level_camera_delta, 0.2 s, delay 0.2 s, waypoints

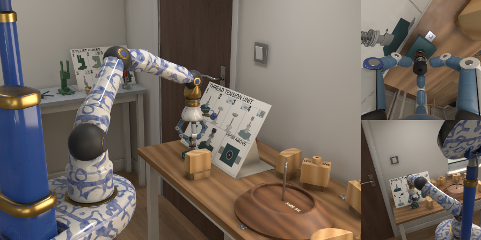R 48 635 1612, 0 100 0, -82 0 -57, 36, tips 0 -26 133, 22 13 133, -23 13 133. Base. Camera 719, 0 32 95, 100 0 0

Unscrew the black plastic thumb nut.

R500500500500496500487t500502500i492495500m507496500 B500500500
